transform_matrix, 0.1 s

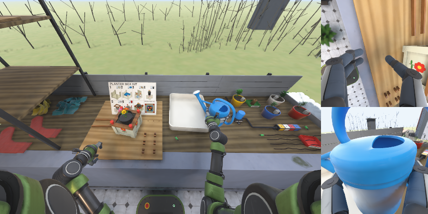R 637 -423 202, 77 -63 -10, -63 -78 4, 126, tips 0 -74 145, 12 73 147, -12 71 147. L 371 388 125, 37 18 -91, 90 -30 31, 50, tips 0 34 146, 12 -33 147, -12 -33 146. Base. Head 0 46. Camera 114 -1 798, 70 0 -72, 0 -100 0
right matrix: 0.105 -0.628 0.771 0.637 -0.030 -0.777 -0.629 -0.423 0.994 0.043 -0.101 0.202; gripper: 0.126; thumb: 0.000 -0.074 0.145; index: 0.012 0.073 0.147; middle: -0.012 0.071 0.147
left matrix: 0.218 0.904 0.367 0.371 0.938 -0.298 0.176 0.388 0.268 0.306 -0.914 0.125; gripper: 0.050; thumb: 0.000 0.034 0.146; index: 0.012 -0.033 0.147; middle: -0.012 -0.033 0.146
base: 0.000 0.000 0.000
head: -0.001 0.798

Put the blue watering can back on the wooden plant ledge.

right matrix: 0.091 -0.730 0.677 0.643 -0.061 -0.683 -0.728 -0.485 0.994 0.025 -0.107 0.199; gripper: 0.114; thumb: 0.000 -0.044 0.152; index: 0.012 0.061 0.151; middle: -0.012 0.034 0.153
left matrix: 0.218 0.904 0.367 0.371 0.938 -0.298 0.176 0.389 0.268 0.307 -0.913 0.126; thumb: 0.000 0.035 0.146
